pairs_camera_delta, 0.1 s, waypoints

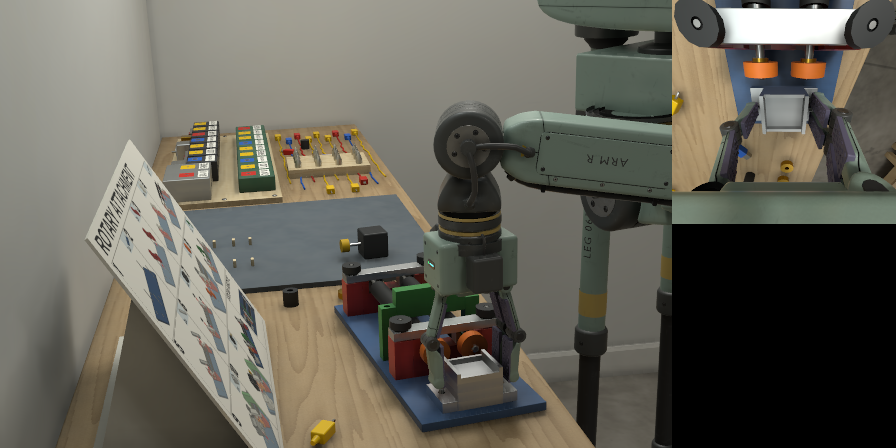R 144 151 988, 5 96 29, 96 -12 24, 65. Base. Camera 483, -5 -96 -29

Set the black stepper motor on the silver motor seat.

position x=-3 y=-40 z=-7 rotation rx=+0.1 ry=+0.0 rz=-0.1 | base forward=+0 left=+0 turn_left=+0.0
